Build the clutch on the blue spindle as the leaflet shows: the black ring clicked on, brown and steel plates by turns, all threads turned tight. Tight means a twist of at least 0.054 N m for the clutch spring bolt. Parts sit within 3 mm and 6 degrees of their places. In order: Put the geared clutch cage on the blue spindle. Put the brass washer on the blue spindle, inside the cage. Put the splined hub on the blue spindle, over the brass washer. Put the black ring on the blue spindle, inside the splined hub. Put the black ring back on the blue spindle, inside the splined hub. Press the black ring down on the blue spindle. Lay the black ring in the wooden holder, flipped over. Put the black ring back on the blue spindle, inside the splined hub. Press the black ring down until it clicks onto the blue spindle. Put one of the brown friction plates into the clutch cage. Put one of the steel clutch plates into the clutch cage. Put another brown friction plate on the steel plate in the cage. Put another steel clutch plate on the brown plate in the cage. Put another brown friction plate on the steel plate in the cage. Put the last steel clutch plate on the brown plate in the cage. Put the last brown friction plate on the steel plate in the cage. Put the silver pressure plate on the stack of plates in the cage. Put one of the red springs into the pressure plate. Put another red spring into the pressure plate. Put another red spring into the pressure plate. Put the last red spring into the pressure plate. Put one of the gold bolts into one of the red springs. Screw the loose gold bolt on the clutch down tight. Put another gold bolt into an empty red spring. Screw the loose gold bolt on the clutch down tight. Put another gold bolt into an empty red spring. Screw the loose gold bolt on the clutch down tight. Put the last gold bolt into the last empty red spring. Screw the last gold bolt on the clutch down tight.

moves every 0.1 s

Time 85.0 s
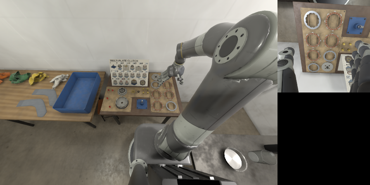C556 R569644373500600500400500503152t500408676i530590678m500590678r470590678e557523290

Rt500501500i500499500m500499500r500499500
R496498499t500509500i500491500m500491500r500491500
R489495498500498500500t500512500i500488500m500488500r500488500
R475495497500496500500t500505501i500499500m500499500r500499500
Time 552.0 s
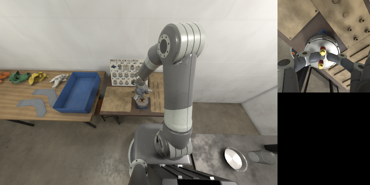C556 R510688364500600500563500578013t500480658i530622660m500517661r470621661e533536318

R499500500500446501500i500504496r500505496
R499500500500446500500r500505496e521503508
R500500501500446500500i500504496
R500500500499445500500i500503497r500503498
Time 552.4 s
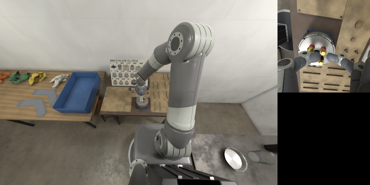C556 R509688365500600500483500599013t500480658i530622660m500517661r470625657e542537321

R499500500500445500500
R499500500500446500500
R499500499500446500500
R500500499500446500500i500503497
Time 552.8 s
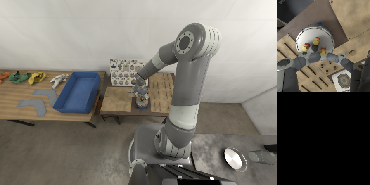C556 R509688364500600500415500552013t500480658i530621660m500517661r470624658e549539323

R500500499500445500500
R500500499499445500500
R500500499500446500500i500503497
R500500499500448500500
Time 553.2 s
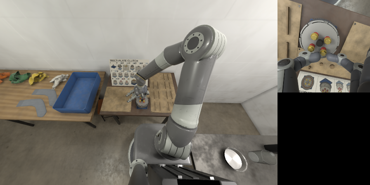C556 R509688364500600500404500471013t500480658i530619662m500517661r470624658e556542325

R500501499500451500500i500503497
R500502500500454500500i500503497e516510507
R501503499500462500500i500503497
R501502500500472500500i500507494
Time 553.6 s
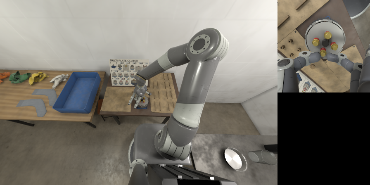C556 R509689364500600500441500419013t500480658i530617663m500517661r470624658e563545328

R500501500500484500500
Ri500508493
R500500500i500503497
hold
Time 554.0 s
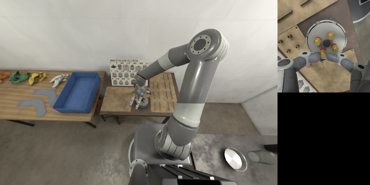C556 R509689364500600500448500414013t500480658i530625657m500517661r470624658e564546329

Rt500504500m500496500
Rt500505500m500494500
Rt500505500
Rt500504500m500494500
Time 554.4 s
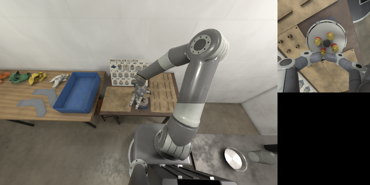C556 R509689364500600500448500414005t500484658i530625657m500512661r470624658e564546329

Rt500499499m500497499
Rt500502498i500498502m500495497r500499500
Rt500504496i500493506m500492494r500496503
Rt500507496m500490493r500492506
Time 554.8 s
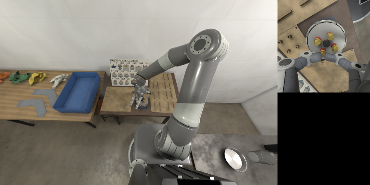C556 R509689364500600500448500415005t500484658i530621660m500511661r470618663e564546329

R500500500500501500500i500492506r500493506
R500500500500509500500i500492506m500488493r500495504
R500500500500520500500i500492506r500497502
R500500500500532500500i500492505r500497502
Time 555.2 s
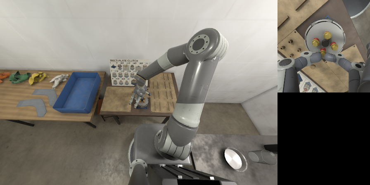C556 R509689364500600500431500428004t500484658i530612667m500511661r470610669e563545328

R500500500500542500500i500492505
R500500501500548500500i500492505r500498501
R500500501500551500500i500492505r500497502
R500500501500553500500i500492504r500497502
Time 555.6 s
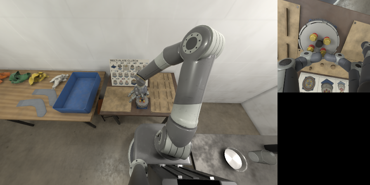C556 R509689364500600500400500494004t500484658i530602673m500511661r470607671e556542326

R501500501500554500500r500497502e487495496
R501500501500554500500i500496502r500499501
R501500501500554500500i500496502
R501500501500555500500
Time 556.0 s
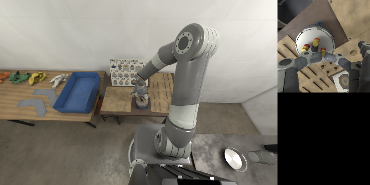C556 R509689365500600500429500571004t500484658i530596676m500511661r470606672e549540324

R502500501500555500500r500502499
R502500500500554500500
R502500500500554500500
R502500500500555500500
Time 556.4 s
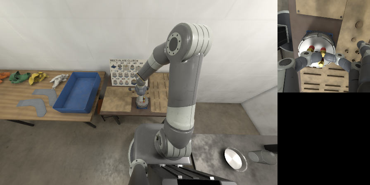C556 R509689365500600500506500600004t500484658i530595677m500511661r470607671e541537321

R502500500500555500500
R502500499500554500500
R502500499500554500500
R502500499500552500500e486498494
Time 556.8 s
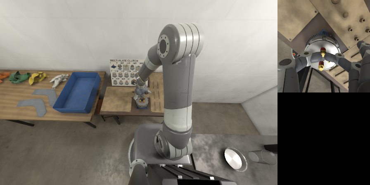C556 R509689365500600500579501562004t500484658i530595677m500511661r470606671e534536319

R501500499500548499500
R501500499500541499500
R501500499500535500500
R501500499500529500500
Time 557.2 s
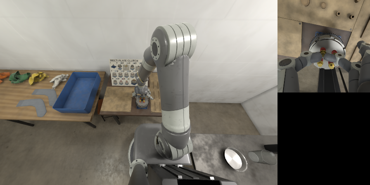C556 R510689364500600500600500505004t500483658i530595677m500511661r470606671e528536317

R501500499500524500500
R501500499500518500500
R500500499500513500500
R500500500500507499500
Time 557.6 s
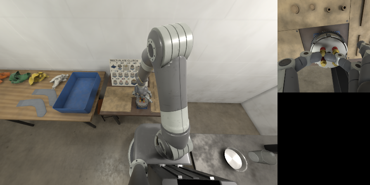C556 R510689364500600500598500480005t500483659i530595677m500511661r470606671e525536315

hold
R500500500500500500500
hold
Rt500507496m500490494
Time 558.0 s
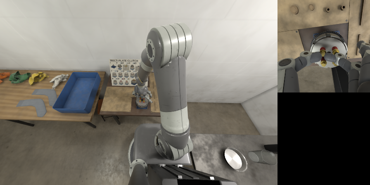C556 R510689364500600500598500480005t500483659i530595677m500511661r470606671e524536315

Rt500503499m500496498r500501500
Rt500499500m500501500
Rt500498500m500502500
Rt500496500m500504500r500500501
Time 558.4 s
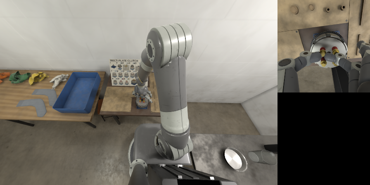C556 R510689364500600500598500480007t500482659i530595677m500512661r470607671e524536315

Ri500505497m500506500r500502499
Rt500499500i500517491r500510493
Rt500501499i500523486r500512491
Ri500518488m500501499r500509493
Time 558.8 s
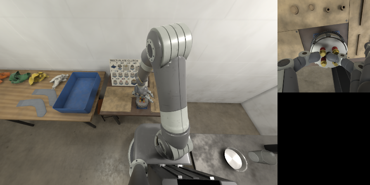C556 R510689364500600500598500479014t500480658i530613667m500517661r470615665e524536315

R500497500i500513490r500508494
R500494500i500509493r500509493
R500489500i500506495
R501485500
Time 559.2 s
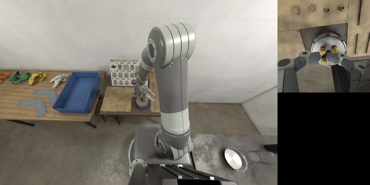C556 R510686364500600500598500479014t500481658i530623658m500517660r470623659e525534313

R501485500r500502498
R500490499i500504497e506495494
R500495500
Ri500503497r500503497
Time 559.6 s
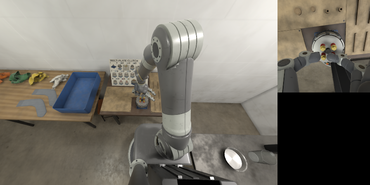C556 R510682364500600500598500480014t500481658i530624657m500517660r470623659e527532310

hold
hold
R500493500t500493500m500507500
R503483499t500485500m500515500
R512470498t500481505m500522509
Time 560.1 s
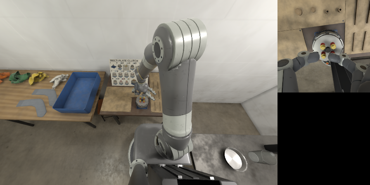C556 R510678364500600500598500479025t500475658i530624657m500523660r470622659e528530307

R523460496t500483508
R539456494
R551458492
R555470491
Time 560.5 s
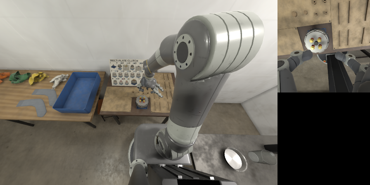C556 R526660361500600501598500479058t500459666i530624657m500540669r470622659e538523291

R550483492
R536496494
R522504496
R511504499t500499500
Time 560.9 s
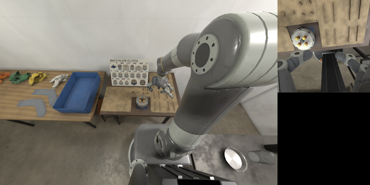C556 R542657358499600500598501479059t500458666i530624657m500540669r470622659e542521285

hold
hold
hold
hold
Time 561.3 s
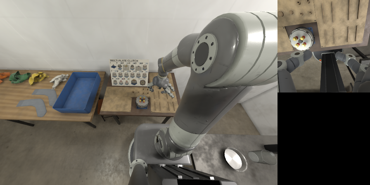C556 R543657358500600500598500479060t500457667i530624657m500540669r470622659e542521286

hold
hold
hold
hold
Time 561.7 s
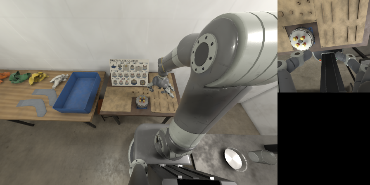C556 R543657358500600500598500479060t500457666i530624657m500540669r470622659e542521286

hold
hold
hold
hold
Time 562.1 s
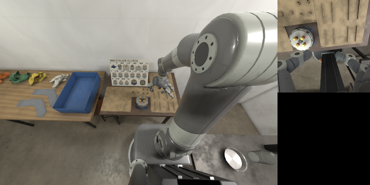C556 R543657358500600500598500479060t500457666i530624657m500540669r470622659e542521286

done
